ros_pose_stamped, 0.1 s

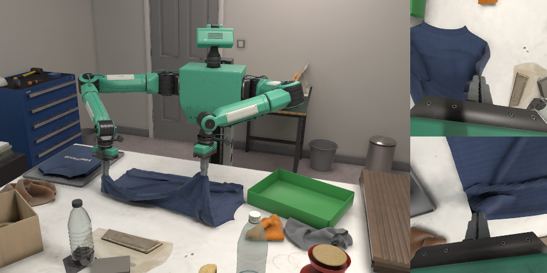R 557 -394 909, 11 -2 -99, 20 98 1, 2. L 651 89 1014, 10 -2 -99, 95 -28 10, 3. Base. Camera 2000 385 1687, -91 -20 -35, -22 98 2
right_pose: {position: {x: 0.5571, y: -0.3936, z: 0.9093}, orientation: {x: 0.099, y: 0.993, z: -0.003, w: 0.057}}
right_gripper: {position: 0.0022}
left_pose: {position: {x: 0.6510, y: 0.0886, z: 1.0143}, orientation: {x: 0.800, y: 0.598, z: 0.034, w: 0.037}}
left_gripper: {position: 0.0026}
base: {forward: 0.0000, left: 0.0000, turn_left: 0.000}

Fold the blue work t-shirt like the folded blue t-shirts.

right_pose: {position: {x: 0.5479, y: -0.3913, z: 0.9064}, orientation: {x: 0.100, y: 0.994, z: -0.001, w: 0.051}}
right_gripper: {position: 0.0000}
left_pose: {position: {x: 0.6333, y: 0.0919, z: 1.0079}, orientation: {x: 0.800, y: 0.599, z: 0.025, w: 0.031}}
left_gripper: {position: 0.0002}
base: {forward: 0.0000, left: 0.0002, turn_left: 0.000}
